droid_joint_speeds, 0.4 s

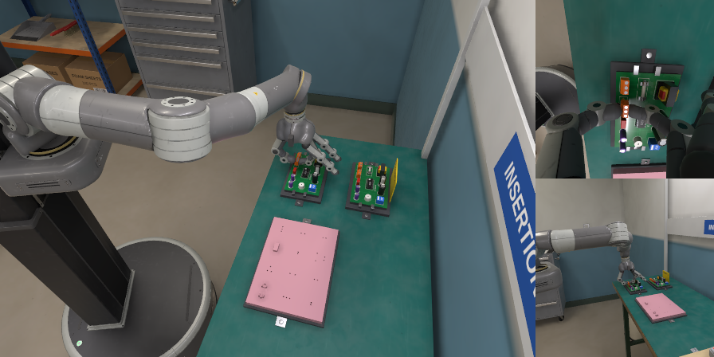R joints 32 85 73 90 117 -86 -77, 663 115 35, 6 -2 -100, 94 -35 6, 7, tips 0 -17 157, 30 122 159, 0 13 160, -30 123 158. Torso joints 816. Camera 539 -675 811, 2 69 -73, 100 -8 -4

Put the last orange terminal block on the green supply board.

[0.00, 0.02, 0.02, -0.06, 0.08, -0.03, -0.06, 1.00, 0.000, 0.000, 0.000, 0.000, 0.000, 0.000, 0.000, 0.000, 0.000, 0.000, 0.000, 0.000, 0.000]
